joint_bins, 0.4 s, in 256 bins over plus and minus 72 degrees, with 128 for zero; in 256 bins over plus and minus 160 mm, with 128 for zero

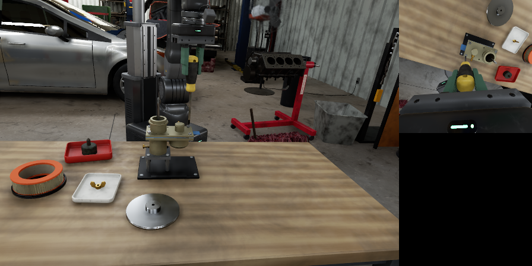R joints 30 9 81 0 89 -10, 358 -247 301, 0 0 -100, -35 -94 -1, 32. Torso joints 385. Base. Camera 863 -846 439, -56 73 -39, 77 63 7

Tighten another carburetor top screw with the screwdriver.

128 128 128 128 128 66 1 128 128 128 128
